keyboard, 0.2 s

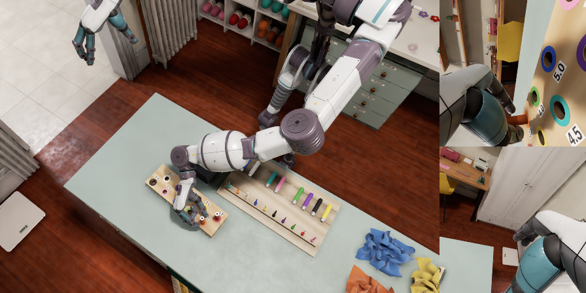R -312 656 691, 1 100 0, -83 1 -56, 119, tips 21 -13 152, 30 130 154, 6 130 155. L -62 1175 335, 62 60 -50, 60 5 80, 14, tips 22 -34 154, 23 -83 155, 9 -54 86. Base. Camera 1242, 1 87 49, 100 -1 0

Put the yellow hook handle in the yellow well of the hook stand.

L> z2 middle 0 1 3
